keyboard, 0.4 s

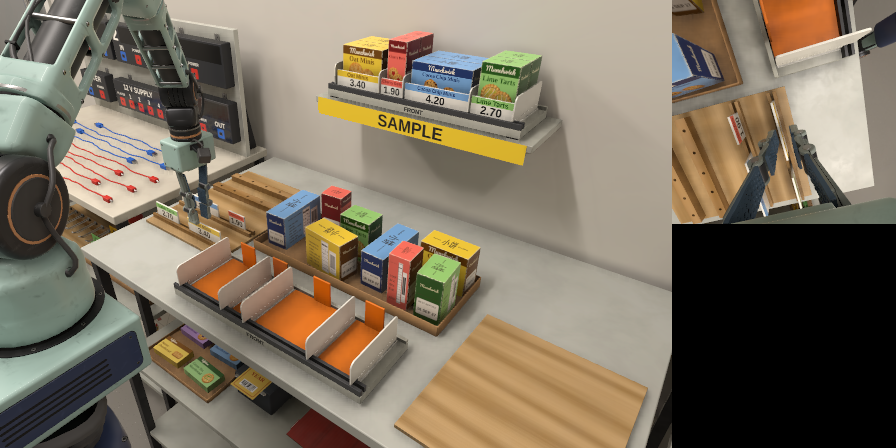R -316 573 989, 0 100 -1, -60 -1 -80, 22. Base. Camera 665, 0 52 85, 100 1 0

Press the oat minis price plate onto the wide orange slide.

> d1 f13 w6 j1
